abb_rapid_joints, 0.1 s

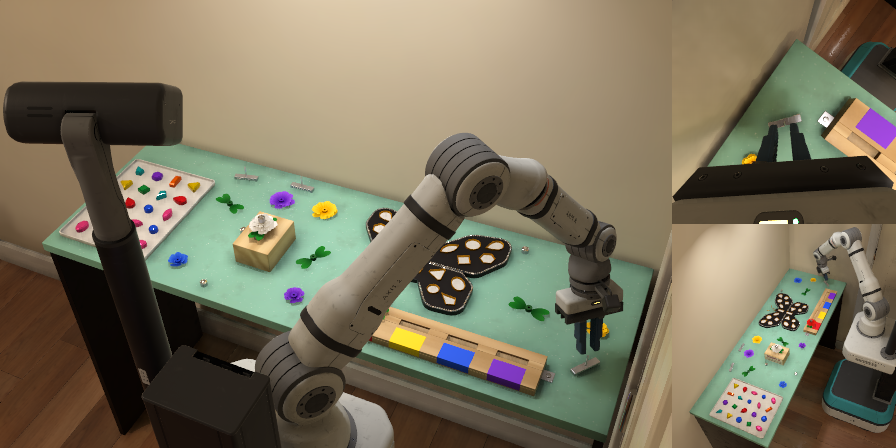R joints 37 41 98 -21 46 -63, 467 -375 59, -20 -17 -97, -65 76 0, 17. Torso joints 462. Base. Camera -612 -449 1267, 66 36 -66, 44 -90 -5
MoveAbsJ [36.8,41.1,97.7,-20.5,46.5,-62.8], vmax, fine, tool0;
g_MoveTo 16.7;
Set_torso [461.7];
Set_base [0.0,0.0,0.0];

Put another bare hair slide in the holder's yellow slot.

MoveAbsJ [37.3,42.3,98.0,-21.1,45.0,-62.5], vmax, fine, tool0;
Set_base [-0.2,0.0,0.0];
